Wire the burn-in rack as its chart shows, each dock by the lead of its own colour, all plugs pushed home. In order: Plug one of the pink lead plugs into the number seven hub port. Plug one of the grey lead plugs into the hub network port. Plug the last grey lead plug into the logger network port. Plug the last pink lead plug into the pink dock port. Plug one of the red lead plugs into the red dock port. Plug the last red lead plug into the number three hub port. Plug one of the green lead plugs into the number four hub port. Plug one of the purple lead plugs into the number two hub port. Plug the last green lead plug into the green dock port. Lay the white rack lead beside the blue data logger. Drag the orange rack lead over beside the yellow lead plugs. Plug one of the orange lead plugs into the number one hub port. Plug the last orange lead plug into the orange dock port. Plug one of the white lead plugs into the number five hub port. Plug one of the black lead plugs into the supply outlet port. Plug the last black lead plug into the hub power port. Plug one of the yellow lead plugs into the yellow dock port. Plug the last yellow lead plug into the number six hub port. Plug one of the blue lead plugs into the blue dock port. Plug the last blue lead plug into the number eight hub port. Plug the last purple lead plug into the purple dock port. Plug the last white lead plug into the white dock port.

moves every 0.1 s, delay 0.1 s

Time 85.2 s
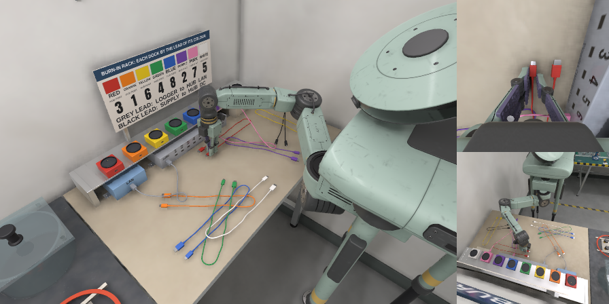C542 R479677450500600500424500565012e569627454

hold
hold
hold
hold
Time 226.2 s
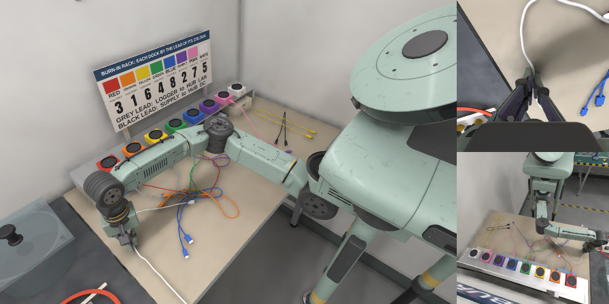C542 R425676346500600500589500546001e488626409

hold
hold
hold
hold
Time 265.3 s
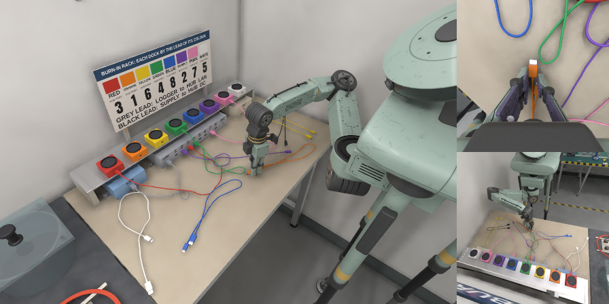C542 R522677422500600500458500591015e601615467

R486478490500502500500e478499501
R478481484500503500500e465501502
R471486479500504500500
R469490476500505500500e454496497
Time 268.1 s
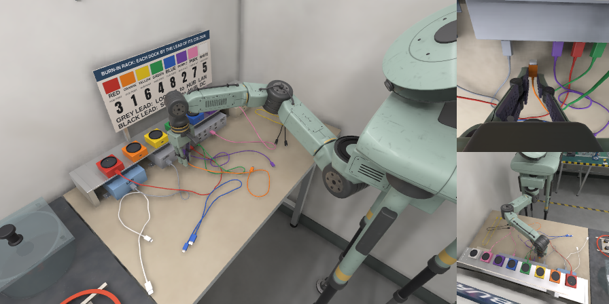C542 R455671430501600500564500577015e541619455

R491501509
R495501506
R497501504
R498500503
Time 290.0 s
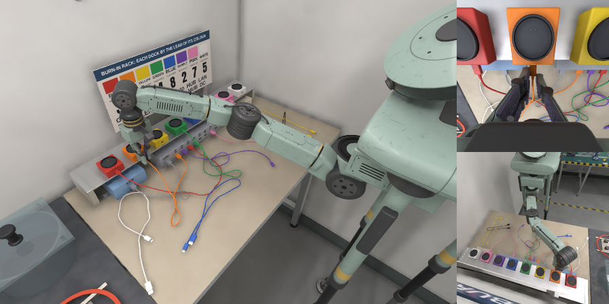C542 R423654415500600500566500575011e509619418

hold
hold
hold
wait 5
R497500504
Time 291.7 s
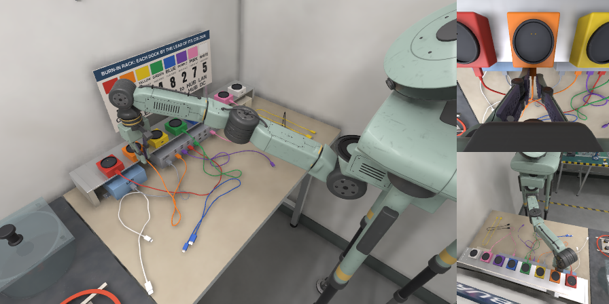C542 R422654416502600499565500576011e507619413

hold
hold
hold
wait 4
R495501505
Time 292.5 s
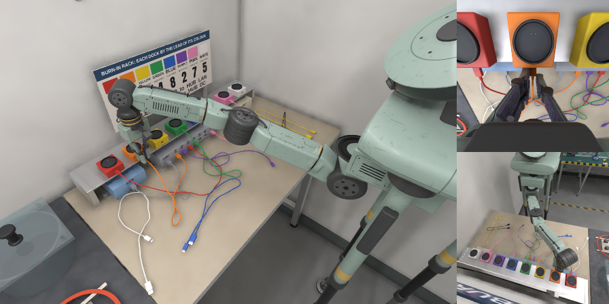C542 R422654416502600499565499576011e507619411

R497501504
R498500503
R500500502
R501500502
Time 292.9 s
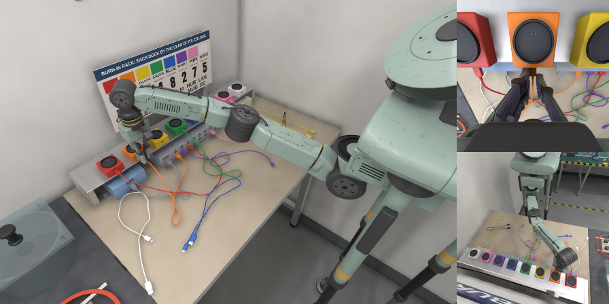C542 R422654416501600500565500576011e508619415

R501500501
hold
R501499501
hold
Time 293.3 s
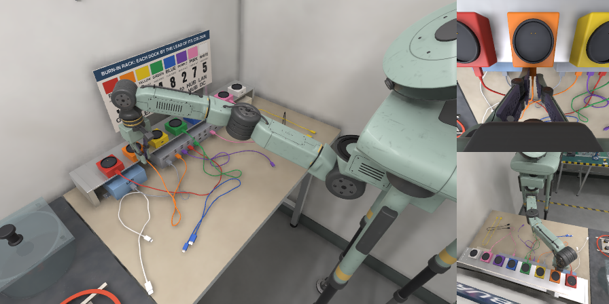C542 R422654416499600500565500576011e509619418

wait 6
R502499500500501499514
hold
hold
hold
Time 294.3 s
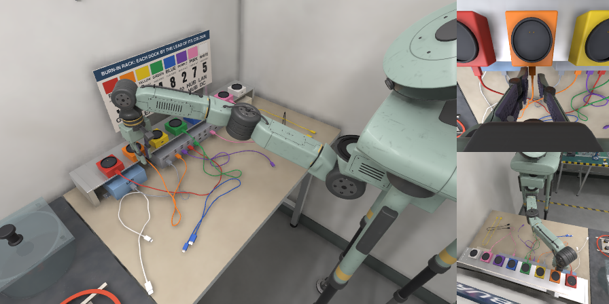C542 R423654416500600500566500575022e509619417

hold
hold
R501491499
R503483496500498500500
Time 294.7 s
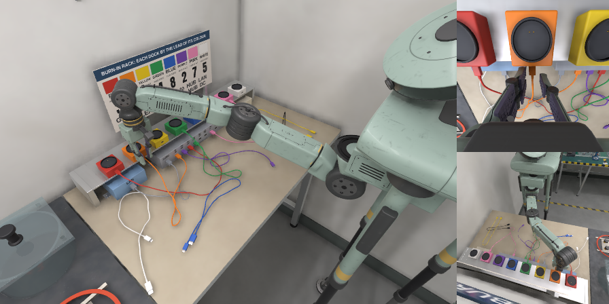C542 R423654416500600500566500575026e509619417

R509481488500492500503
R514486481500486500503e510491514
R515493478500483500503
R515499477500482500503
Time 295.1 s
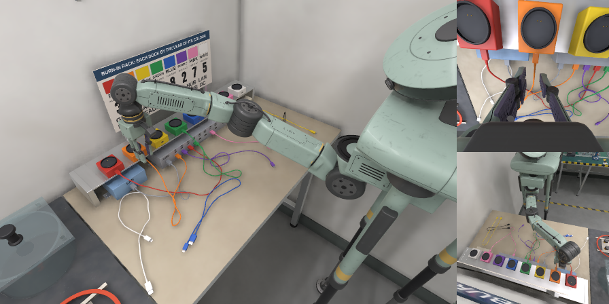C542 R426647411500600500558500582026e511615419

R515502477500481500503
R515503478499481500496
R515502478499481499500e506499509
R515500479500482499500
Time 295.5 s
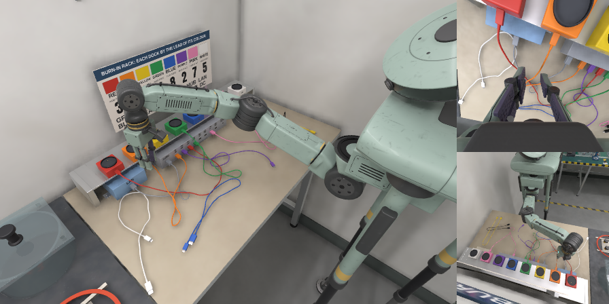C542 R432648402499600501534500594026e515615426

R515501479500483499500
R515503478499482499500
R515505479499482499500
R515506481500482500500
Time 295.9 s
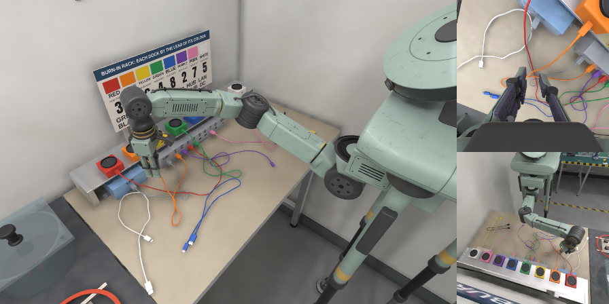C542 R438648393500600500508500600024e516615428

R515506481500482500500e503502505
R515506481500482499500
R515505480499482499500
R515505479499482500500
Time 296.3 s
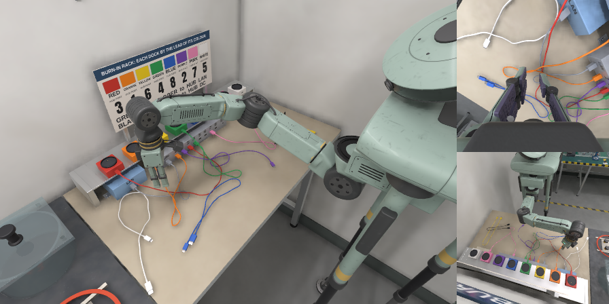C542 R444651384500600501482499598024e517617430

R516505480500482500500
R517506482500482500500e501502502
R516506482500482499500
R516506482500482499500
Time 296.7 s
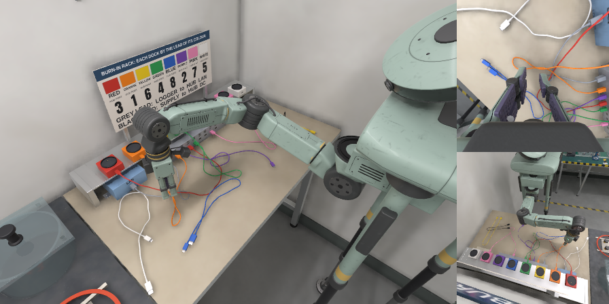C542 R451653376499600501457499590024e517619431

R516506480499482500500e500498500
R516506481499482500500e503491501
R516505482500482500500
R517507482500482499500
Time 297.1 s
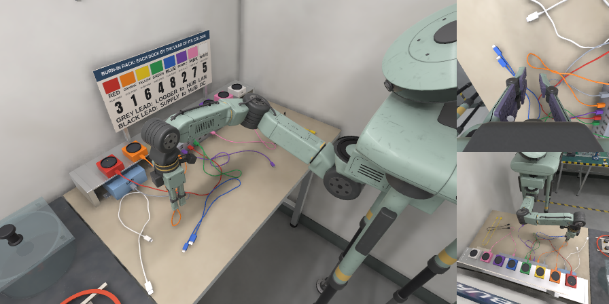C542 R457655369499600500437500578024e518618432

R517511481500482499500e497505499
R518515480500482500500
R519521479500482500500
R520525479499483499500
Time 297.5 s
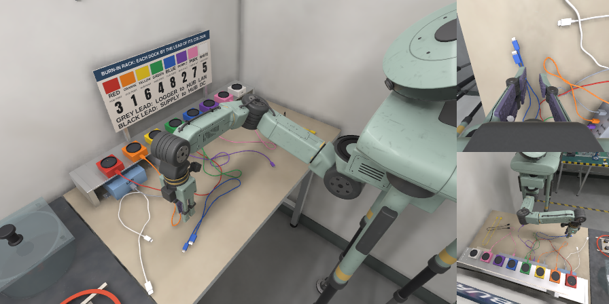C542 R465660360500600501417499556024e517619431

R516524484499487499500
R510518491500493500500
R504510496
R501503499e501499500
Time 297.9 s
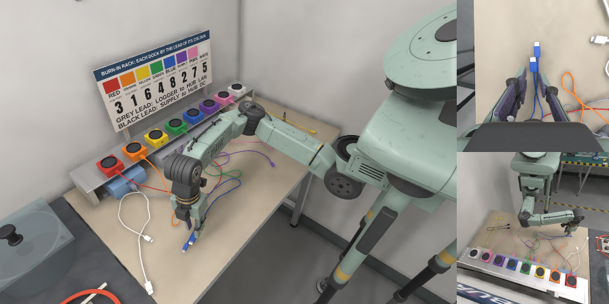C542 R471669354500600500408500540024e515625431

hold
hold
hold
hold
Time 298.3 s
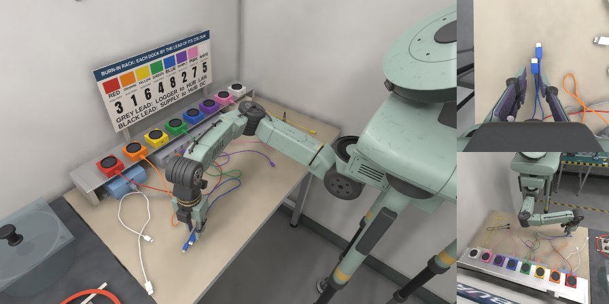C542 R472670353500600500408500539024e515625431

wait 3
R496499495500495500505
R491498490500491500500
R486496483500487500500
R482494479500484500496
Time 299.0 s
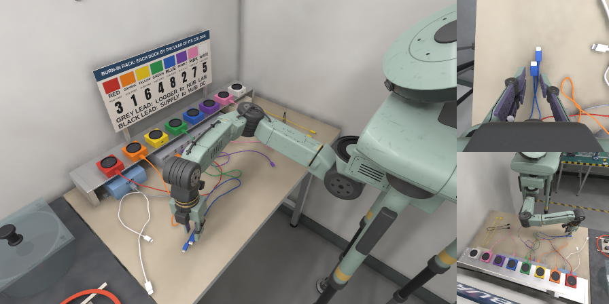C542 R470670352500600500406500535027e513625428

R479493476500482500500e486497472
R479494475500482501500
R479496476500482501500
R479499476500482501500
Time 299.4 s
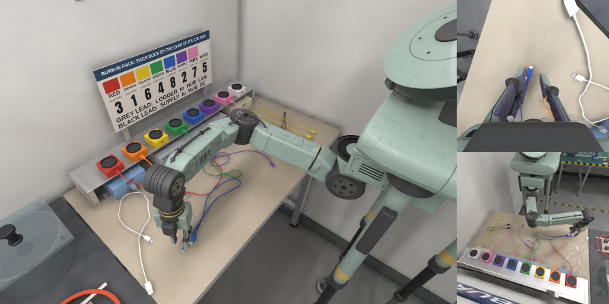C542 R461667342500600500400500509026e507625417

R479501476500482501500
R481502477500483500500e492500471
R482502477500483500500
R482502476499482501500
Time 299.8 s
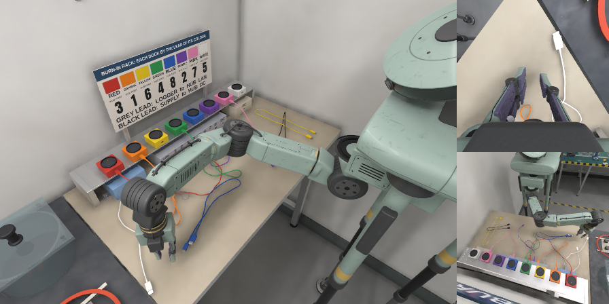C542 R453667332501600500402501482026e503626404

R481503475499482501500
R481504476500483501500
R486507482500487501500
R491508489500492501500
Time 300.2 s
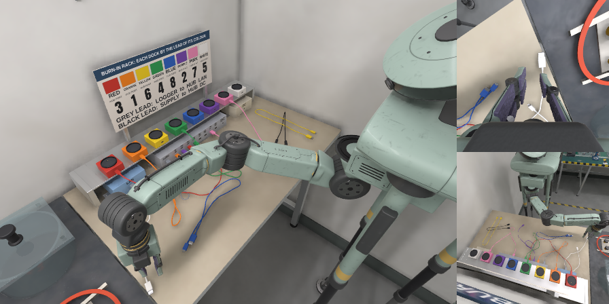C542 R445668322501600500409501458026e500627390

R495506495500496501500
hold
hold
hold
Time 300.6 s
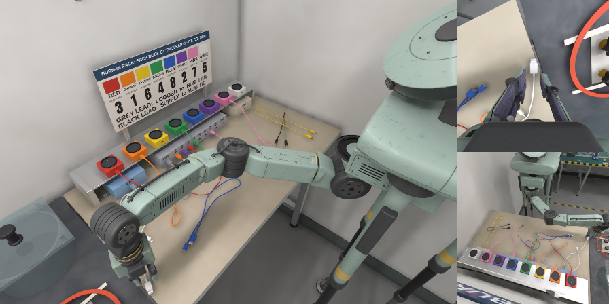C542 R442671318500600500413500451026e499628386

hold
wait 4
R499502501
R498505501
R498509501500499500500
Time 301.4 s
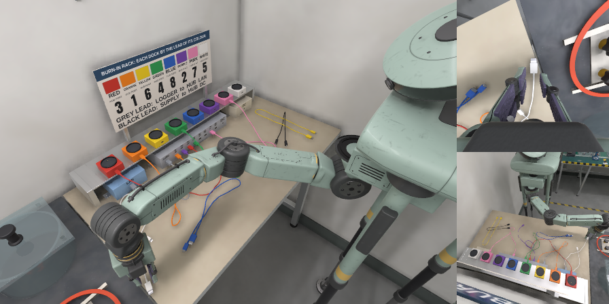C542 R442671319500600500413500451026e499628386

R498510501e500502502
R498511500
R499511500
R500509500
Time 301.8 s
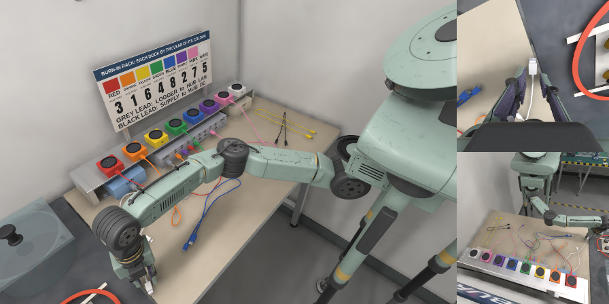C542 R441675319500600500413500450026e499630386

R501506501
hold
hold
hold
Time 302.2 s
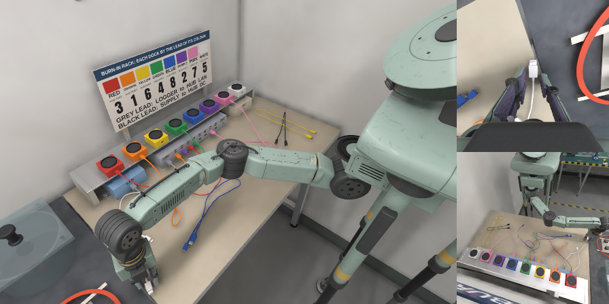C542 R442678319500600500413500450026e499631387

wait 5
R500500500500500500482
hold
hold
hold
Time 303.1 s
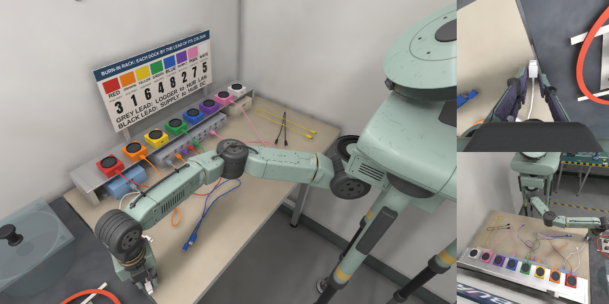C542 R442677319500600500413500450017e499631387

hold
hold
hold
hold
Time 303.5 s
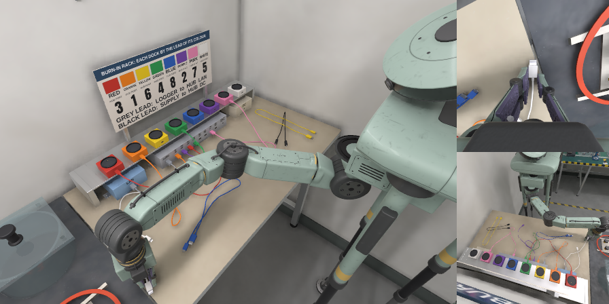C542 R442677319500600500413500450015e499631387

hold
hold
R499492501
R499483504500501500500
R502475510500506500500
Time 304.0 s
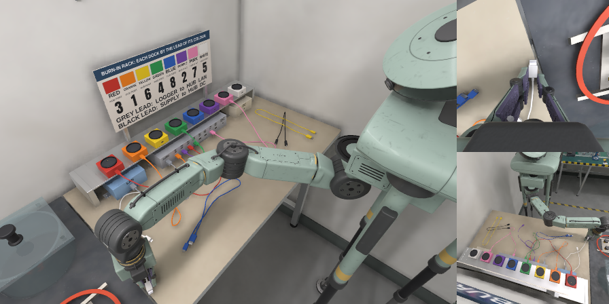C542 R441676319500600500413500450015e499631387

R505473517500512500500
R507477520500516500500e505486519
R507484521500518499500
R507489522500519499500
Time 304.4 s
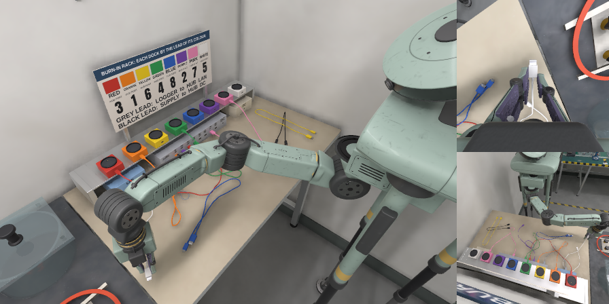C542 R443666325499600500407499464015e501625392

R508490523500519500500
R509491522500518500500
R510491520500519499500e507492521
R510490520500519499500
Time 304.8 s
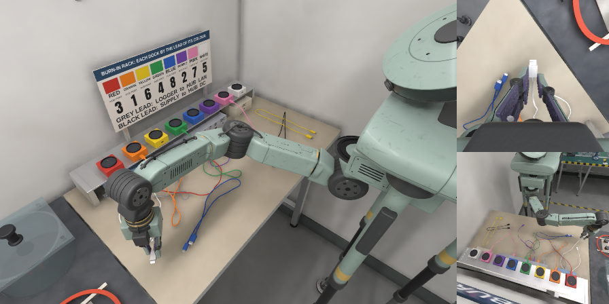C542 R447662335499600500400499490015e503623402

R510488521500519500500
R510489521500518500500
R510491522500519499500
R509491522500519499500
